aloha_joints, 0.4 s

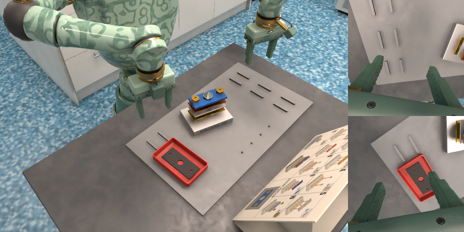R joints 111 33 -108 87 133 -97 88, 526 -182 1070, 0 1 -100, 12 99 1, 70. L joints 83 37 -67 91 129 -134 -91, 518 216 1070, 1 0 -100, -17 -99 0, 70. Torso joints 371. Base. Camera 1038 -434 1668, -57 35 -74, 54 84 -2
[1.452, 0.651, -1.166, 1.581, 2.254, -2.332, -1.582, 0.64, 1.932, 0.578, -1.883, 1.524, 2.320, -1.694, 1.534, 0.63, 0.371, 0.000, 0.000, 0.000]

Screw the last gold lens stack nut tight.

[1.453, 0.653, -1.168, 1.577, 2.254, -2.333, -1.580, 0.64, 1.932, 0.577, -1.883, 1.524, 2.320, -1.695, 1.535, 0.63, 0.371, 0.000, 0.000, 0.000]
